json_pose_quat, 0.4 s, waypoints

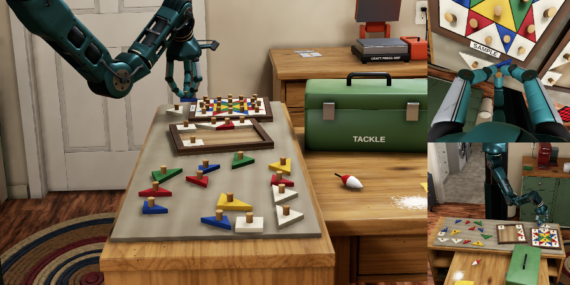R 400 398 982, 0 0 -100, -12 -99 0, 8, tips 0 -12 152, 10 6 152, -11 6 152. Base. Camera 524 -1511 1407, -3 96 -29, 100 2 -3
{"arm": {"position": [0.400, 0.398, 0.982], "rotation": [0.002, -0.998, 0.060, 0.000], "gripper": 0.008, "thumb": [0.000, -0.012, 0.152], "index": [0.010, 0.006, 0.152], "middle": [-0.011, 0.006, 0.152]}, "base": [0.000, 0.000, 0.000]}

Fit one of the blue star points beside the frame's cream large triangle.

{"arm": {"position": [0.436, 0.281, 0.981], "rotation": [0.001, -1.000, 0.021, 0.001], "gripper": 0.000, "thumb": [0.000, -0.007, 0.150], "index": [0.004, 0.002, 0.148], "middle": [-0.004, 0.002, 0.148]}}
